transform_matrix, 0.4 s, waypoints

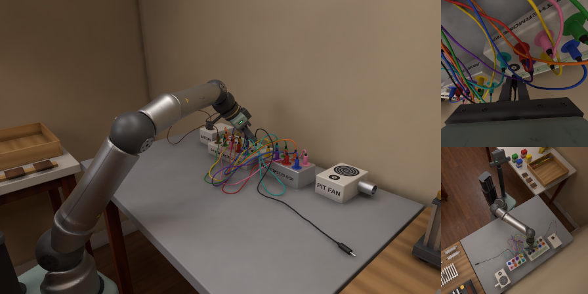R 650 -236 91, 44 -38 -81, 66 75 0, 12. Base. Camera -239 -733 469, 75 54 -37, 57 -82 -3
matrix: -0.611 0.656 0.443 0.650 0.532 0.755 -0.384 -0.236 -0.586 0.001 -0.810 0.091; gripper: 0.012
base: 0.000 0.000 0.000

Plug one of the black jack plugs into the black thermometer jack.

matrix: -0.606 0.656 0.450 0.650 0.526 0.755 -0.392 -0.236 -0.597 -0.001 -0.802 0.085; gripper: 0.000
